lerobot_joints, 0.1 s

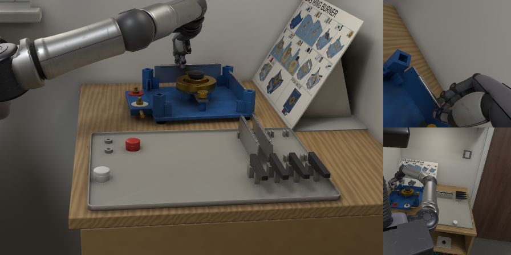R joints 109 25 71 61 -49 -58 -45, 622 -31 86, 8 -3 -100, 35 94 0, 2, tips 13 30 105, 20 46 106, 6 45 106, -8 37 47. Torso joints 668. Base. Camera -393 -1390 549, 57 74 -36, 79 -61 2
{"j1.pos": 108.7, "j2.pos": 25.3, "j3.pos": 71.0, "j4.pos": 60.5, "j5.pos": -48.5, "j6.pos": -57.9, "j7.pos": -45.1, "grip.pos": 3, "thumb_x.pos": 13.3, "thumb_y.pos": 30.4, "thumb_z.pos": 104.9, "index_x.pos": 20.3, "index_y.pos": 46.4, "index_z.pos": 105.6, "middle_x.pos": 6.0, "middle_y.pos": 44.6, "middle_z.pos": 105.7, "ring_x.pos": -8.5, "ring_y.pos": 36.6, "ring_z.pos": 47.0, "t1.pos": 668.2, "forward.pos": 0.0, "left.pos": 0.0, "turn_left.pos": 0.0}

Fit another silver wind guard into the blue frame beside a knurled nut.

{"j1.pos": 107.6, "j2.pos": 25.6, "j3.pos": 70.4, "j4.pos": 61.3, "j5.pos": -48.7, "j6.pos": -56.2, "j7.pos": -45.4, "grip.pos": 0, "thumb_x.pos": 14.1, "thumb_y.pos": 43.5, "thumb_z.pos": 100.5, "index_x.pos": 19.3, "index_y.pos": 41.9, "index_z.pos": 104.1, "middle_x.pos": 4.4, "middle_y.pos": 35.2, "middle_z.pos": 100.9, "ring_x.pos": -8.5, "ring_y.pos": 36.6, "ring_z.pos": 47.0, "t1.pos": 668.2, "forward.pos": 0.2, "left.pos": -0.1, "turn_left.pos": 0.0}
